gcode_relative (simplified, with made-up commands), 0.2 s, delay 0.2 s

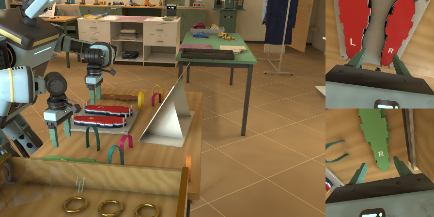R 416 -434 106, 0 1 -100, -13 -99 -1, 76. L 415 -29 116, -1 -1 -100, 1 -100 1, 76. Base. Camera 902 -1458 636, -11 93 -35, 99 12 2

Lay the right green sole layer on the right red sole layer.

T1 G91 G1 X-0.3 Y0.1 Z-2.1
T2 G91 G1 X-1.1 Y58.6 Z6.7
